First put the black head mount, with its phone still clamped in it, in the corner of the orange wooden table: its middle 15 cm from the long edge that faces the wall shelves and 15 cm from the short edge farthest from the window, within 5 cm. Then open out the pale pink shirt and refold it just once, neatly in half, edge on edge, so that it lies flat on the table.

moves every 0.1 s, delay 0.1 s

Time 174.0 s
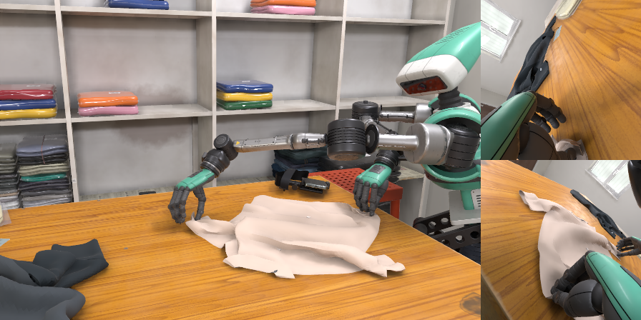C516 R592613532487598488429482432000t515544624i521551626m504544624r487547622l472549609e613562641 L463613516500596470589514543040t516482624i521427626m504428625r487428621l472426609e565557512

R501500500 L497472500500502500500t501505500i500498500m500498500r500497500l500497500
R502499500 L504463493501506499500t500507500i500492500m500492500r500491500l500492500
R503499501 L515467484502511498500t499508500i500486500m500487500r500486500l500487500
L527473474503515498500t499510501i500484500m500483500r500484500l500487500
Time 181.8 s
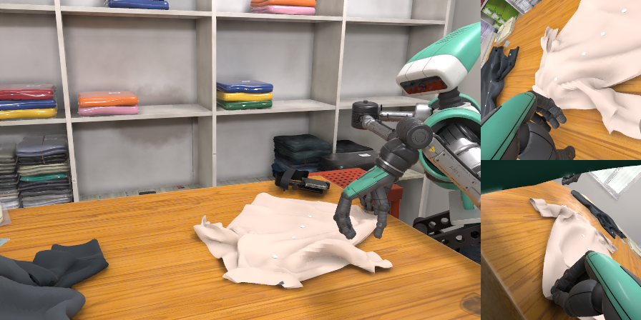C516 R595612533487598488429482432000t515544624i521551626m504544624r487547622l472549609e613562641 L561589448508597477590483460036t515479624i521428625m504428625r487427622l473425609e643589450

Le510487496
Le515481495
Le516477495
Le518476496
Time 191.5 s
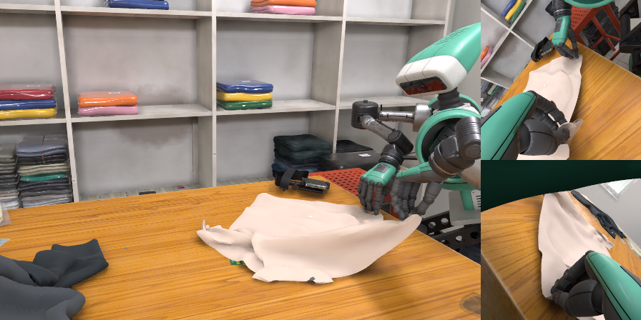C516 R595612533487598488429482432000t515544624i521551626m504544624r487547622l472549609e613562641 L593589461486599496528500404000t518451622i522437625m501449627r487449622l473447609e672585457

L515530496500502500500t503466478i499521492m504514492
L513530497500502499500t503468479i499520492m504513492
L512529498500502499500t501474485i498516494m503512493
L509525498t502471483i497519493m503513493
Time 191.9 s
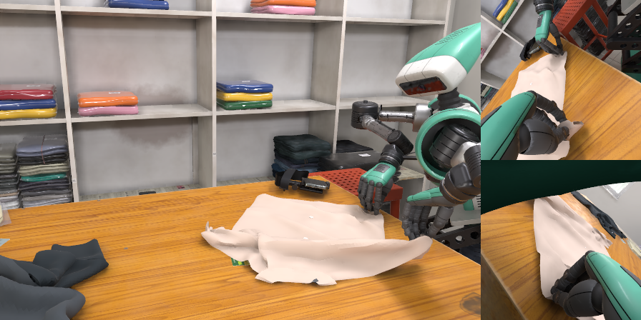C516 R595612533487598488429482432000t515544624i521551626m504544624r487547622l472549609e613562641 L599602459487599497525500403000t518449622i523436625m502450626r487449622l473447609e678589463

L506521499t502475486i498517494m503511494
L502518500t501478489i498515495m503510495
L500517500t500485493i499512496m503508496l500501500
L500510500t500486494i499511497
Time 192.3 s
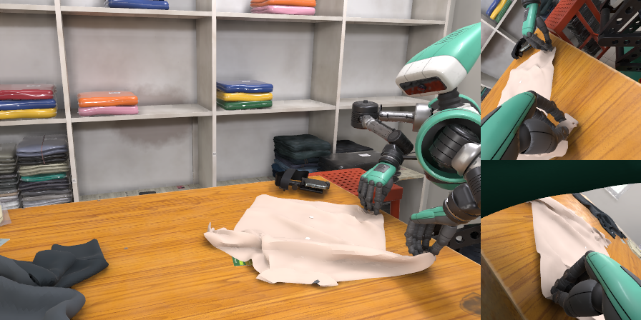C516 R595612533487598488429482432000t515544624i521551626m504544624r487547622l472549609e613562641 L601610459487599497524500403000t517449622i522436625m501450626r487449622l473447609e680592466

L500504500r500501500
Lt500484492i499513496m502509495
Lt500480489i499515494m502511494
Lt499486493i499512496m502509495
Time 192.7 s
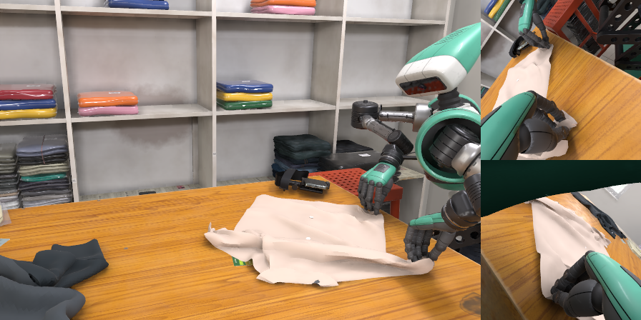C516 R595612533487598488429482432000t515544624i521551626m504544624r487547622l472549609e613562641 L601612459487599497524500403000t518449622i522435626m503449627r487450622l473448609e680593467

hold
R501500502500501500500
R504500506499503501500
R507500509498504502500
R508500511498505503500
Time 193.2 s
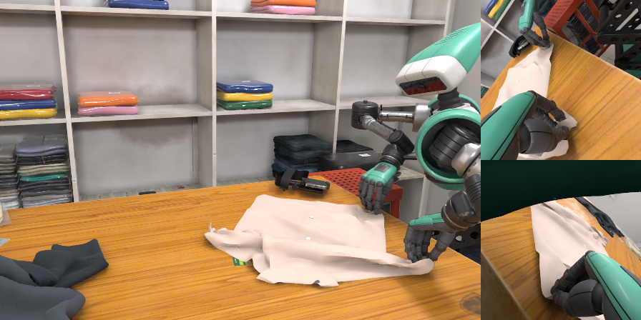C516 R596612534486598487427481434000t515544624i521551626m504544624r487547622l472549609e613562642 L601612459487599497524500403000t518449622i522435626m504449627r487450622l473448609e680593467

R508500511498505503500
R508501511498505502500
R507501509498504502500
R504500505
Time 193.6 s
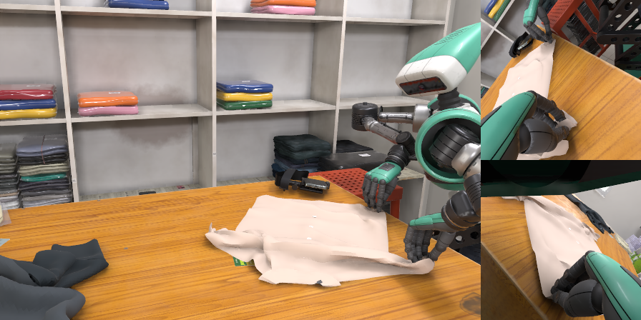C516 R599613539482597486424477440000t515544624i521551626m505543624r487547622l472549609e614564646 L601612459487599497524500403000t518449622i522435626m504449627r487450622l473448609e680593467

hold
hold
hold
hold
hold
R501499500
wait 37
Rt506536478i497477488m501495496r500502500l499502500 Lt499490495i498510497m500507496r500498500l499498500
Rt503516491i499495497m499509501r499511501l498509501 Lt497505500i499504499m500496498r500491500l498490501
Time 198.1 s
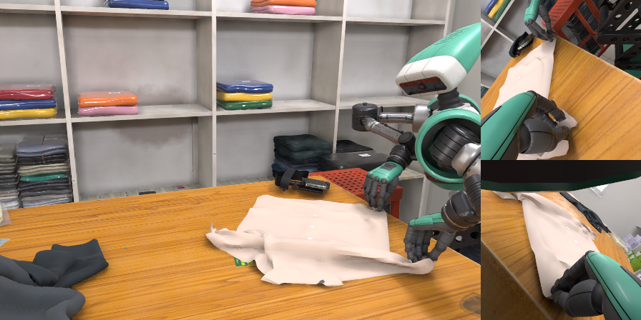C516 R600612539481597485423476440000t515544624i521551626m504543624r487547622l472549609e615565646 L601612459487599497524500403000t519449622i522435626m504449627r487450622l473448609e680593467

Rt501488501i500514501m499524504r500516501l499520501 Lt497522502i499496500m500485499r500481500l499483501
Rt501477501i499518500m500521502r500517500l501521500 Lt497528502i500494500m501482499r500484500l501486500
Rt502472503i499519499m500515501r501511499 Lt497527501i499492500m501481499r501490500l501491499
Rt500484501i499513497m502513499r501509499l501507499 Lt499513500i500496500m501490500r500494500l501493499
